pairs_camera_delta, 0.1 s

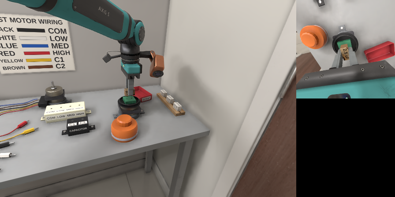R -76 -31 643, -7 88 46, -36 -45 81, 19. Camera 389, 7 -88 -46

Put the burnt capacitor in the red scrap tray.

position x=+10 y=-22 z=+23 rotation rx=-0.1 ry=+4.3 rz=+2.1 grip=-19
